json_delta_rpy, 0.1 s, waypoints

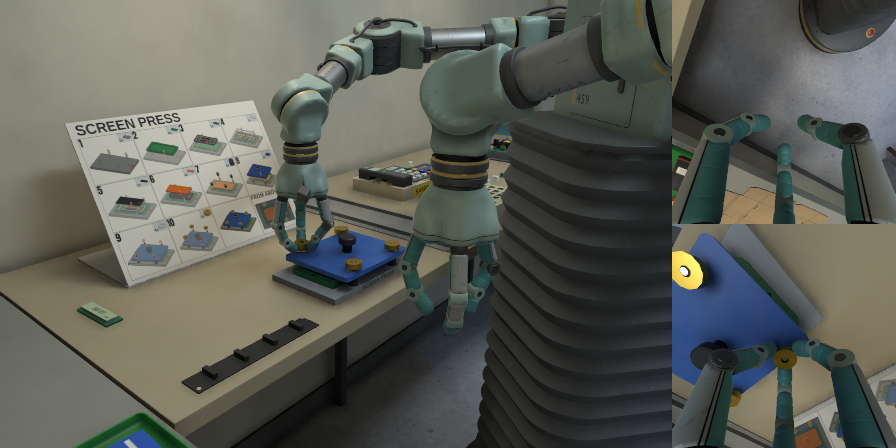R 579 -98 859, 0 0 -100, 83 -55 0, 22, tips 0 -18 146, 18 9 147, -16 10 146. L 452 291 921, 0 0 -100, -96 -29 0, 36, tips 0 26 146, 23 -13 147, -23 -13 147. Base. Camera 675 832 1229, -16 -93 -34, -99 16 0

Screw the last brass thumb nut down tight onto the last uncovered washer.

{"right": {"position": {"x": -0.5, "y": -0.6, "z": -0.1}, "rotation": {"roll": -0.1, "pitch": 0.0, "yaw": -39.5}, "grip": 0.05, "thumb": {"thumb_x": 0.0, "thumb_y": 6.8, "thumb_z": -2.9}, "index": {"index_x": -14.0, "index_y": -5.5, "index_z": -6.5}, "middle": {"middle_x": 10.0, "middle_y": -7.5, "middle_z": -5.5}}, "left": {"position": {"x": -0.2, "y": -0.4, "z": 0.2}, "rotation": {"roll": 0.0, "pitch": -0.1, "yaw": -0.5}, "thumb": {"thumb_x": 0.0, "thumb_y": 0.4, "thumb_z": 0.0}, "index": {"index_x": 0.1, "index_y": -0.2, "index_z": 0.0}, "middle": {"middle_x": -0.9, "middle_y": 0.6, "middle_z": -0.9}}, "base": {"forward": 0.0, "left": -0.1, "turn_left": 0.0}}
